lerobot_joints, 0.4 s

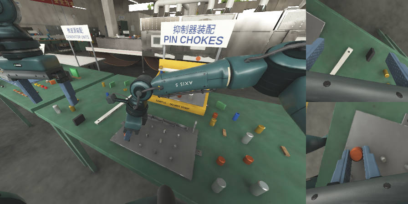R joints 111 3 -105 96 -64 56 -15, 361 132 900, -6 33 -94, 98 18 0, 21. L joints 144 69 -112 112 119 -110 45, 340 327 1060, 0 0 -100, 0 100 0, 110. Torso joints 281. Base. Head 6 34. Camera 117 9 1226, 82 8 -57, 10 -99 0
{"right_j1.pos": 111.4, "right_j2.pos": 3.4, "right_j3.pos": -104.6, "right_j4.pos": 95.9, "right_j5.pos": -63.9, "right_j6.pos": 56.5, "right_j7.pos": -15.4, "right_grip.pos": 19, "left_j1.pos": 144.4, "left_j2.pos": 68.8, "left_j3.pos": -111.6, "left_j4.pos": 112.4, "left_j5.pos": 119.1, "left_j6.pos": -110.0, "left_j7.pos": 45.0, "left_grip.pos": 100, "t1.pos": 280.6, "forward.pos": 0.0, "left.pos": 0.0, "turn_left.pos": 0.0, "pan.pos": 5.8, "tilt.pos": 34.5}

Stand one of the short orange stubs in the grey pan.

{"right_j1.pos": 111.0, "right_j2.pos": 3.5, "right_j3.pos": -105.0, "right_j4.pos": 95.9, "right_j5.pos": -64.3, "right_j6.pos": 56.1, "right_j7.pos": -15.5, "right_grip.pos": 0, "left_j1.pos": 144.4, "left_j2.pos": 68.8, "left_j3.pos": -111.6, "left_j4.pos": 112.4, "left_j5.pos": 119.2, "left_j6.pos": -110.0, "left_j7.pos": 45.0, "left_grip.pos": 100, "t1.pos": 280.6, "forward.pos": 0.0, "left.pos": -0.1, "turn_left.pos": 0.0, "pan.pos": 5.8, "tilt.pos": 34.5}
